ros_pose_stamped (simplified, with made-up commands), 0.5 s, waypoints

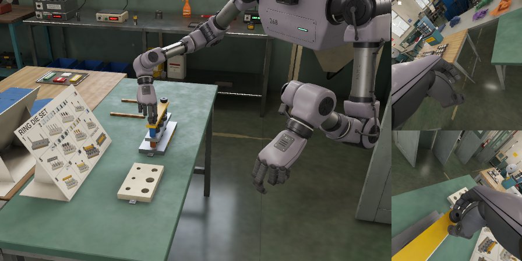R 354 -425 157, 1 -2 -100, 38 92 -2, 40, tips 15 19 124, 23 74 125, 5 74 125, -11 40 66, -27 38 59. L 439 310 314, 0 0 -100, -100 0 0, 36, tips 15 -21 124, 23 -72 125, 5 -72 126, -11 -40 66, -27 -37 59. Base. Camera 1027 812 869, -51 -71 -48, -81 58 2
right_pose: {position: {x: 0.3544, y: -0.4251, z: 0.1565}, orientation: {x: 0.195, y: 0.981, z: -0.010, w: 0.005}}
right_gripper: {position: 0.0399}
right_thumb: {thumb_x: 0.0147, thumb_y: 0.0194, thumb_z: 0.1240}
right_index: {index_x: 0.0230, index_y: 0.0744, index_z: 0.1251}
right_middle: {middle_x: 0.0050, middle_y: 0.0741, middle_z: 0.1247}
right_ring: {ring_x: -0.0113, ring_y: 0.0399, ring_z: 0.0659}
right_little: {little_x: -0.0271, little_y: 0.0379, little_z: 0.0593}
left_pose: {position: {x: 0.4387, y: 0.3103, z: 0.3137}, orientation: {x: 0.708, y: -0.706, z: -0.002, w: 0.000}}
left_gripper: {position: 0.0361}
left_thumb: {thumb_x: 0.0150, thumb_y: -0.0212, thumb_z: 0.1241}
left_index: {index_x: 0.0228, index_y: -0.0724, index_z: 0.1254}
left_middle: {middle_x: 0.0050, middle_y: -0.0721, middle_z: 0.1255}
left_ring: {ring_x: -0.0113, ring_y: -0.0399, ring_z: 0.0661}
left_little: {little_x: -0.0270, little_y: -0.0373, little_z: 0.0595}
base: {forward: 0.0000, left: 0.0000, turn_left: 0.000}

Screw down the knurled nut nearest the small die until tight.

right_pose: {position: {x: 0.3547, y: -0.4241, z: 0.1575}, orientation: {x: -0.222, y: 0.975, z: -0.005, w: 0.000}}
right_gripper: {position: 0.0402}
right_thumb: {thumb_x: 0.0148, thumb_y: 0.0195, thumb_z: 0.1240}
right_index: {index_x: 0.0233, index_y: 0.0747, index_z: 0.1251}
right_ring: {ring_x: -0.0113, ring_y: 0.0399, ring_z: 0.0660}
right_little: {little_x: -0.0272, little_y: 0.0379, little_z: 0.0593}
left_pose: {position: {x: 0.4387, y: 0.3109, z: 0.3137}, orientation: {x: 0.708, y: -0.706, z: -0.002, w: 0.001}}
left_gripper: {position: 0.0362}
left_thumb: {thumb_x: 0.0151, thumb_y: -0.0214, thumb_z: 0.1245}
left_index: {index_x: 0.0231, index_y: -0.0717, index_z: 0.1255}
left_middle: {middle_x: 0.0050, middle_y: -0.0719, middle_z: 0.1256}
left_ring: {ring_x: -0.0113, ring_y: -0.0397, ring_z: 0.0660}
left_little: {little_x: -0.0274, little_y: -0.0372, little_z: 0.0583}
base: {forward: -0.0003, left: -0.0003, turn_left: 0.000}
